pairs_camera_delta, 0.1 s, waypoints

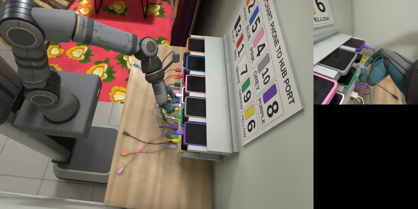R 62 7 675, 58 47 67, -19 87 -45, 3, tips 15 27 90, 15 48 92, 6 38 53. Base. Camera 832, 4 -46 -89

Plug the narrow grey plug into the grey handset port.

position x=+2 y=+2 z=-4 rotation rx=-0.4 ry=-0.2 rz=+0.0 grip=-3 thumb thumb_x=+0 thumb_y=+7 thumb_z=-3 index index_x=+1 index_y=-7 index_z=-3 middle middle_x=+0 middle_y=+0 middle_z=+1 | base forward=+1 left=+0 turn_left=+0.0
